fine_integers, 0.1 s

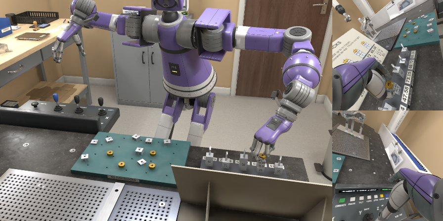R 350 -333 272, 0 0 -100, 95 -30 0, 96, tips 15 -12 123, 21 106 124, 4 106 125, -13 107 122. L 390 510 89, -1 0 -100, -89 45 1, 27, tips 16 -25 124, 24 -67 125, 6 -67 125, -10 -40 61. Camera 1225 640 695, -76 -44 -48, -50 87 -1
34997,-33254,27238,25287,18611,51,9600,1496,-1203,12307,2111,10565,12424,396,10633,12532,-1254,10669,12162,39034,51033,8943,16405,-26738,-124,2748,1607,-2463,12418,2434,-6720,12548,582,-6702,12483,-1015,-4036,6078

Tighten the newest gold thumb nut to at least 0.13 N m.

35047,-33240,27229,25284,18613,49,9600,1492,-1200,12307,2112,10562,12425,393,10631,12533,-1256,10666,12164,38958,51004,9043,20328,-23987,-78,2699,1538,-2570,12439,2355,-6767,12547,581,-6764,12485,-1015,-4036,6579
